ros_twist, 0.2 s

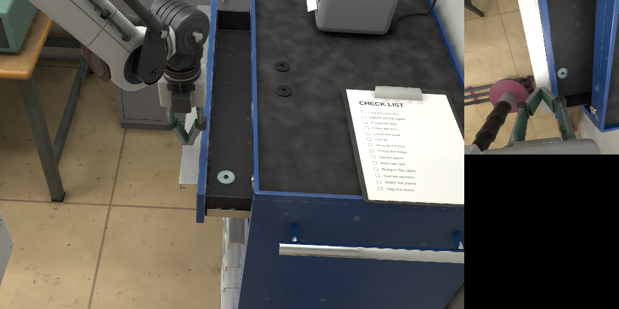R 431 389 962, 6 0 -100, 100 -1 6, 0. Camera 477 -329 1708, 4 67 -74, 100 1 6

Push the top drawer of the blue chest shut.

twist: {linear: {x: -0.083, y: -0.003, z: -0.100}, angular: {x: 0.00, y: 0.00, z: 0.00}}
gripper: {position: 0.000}
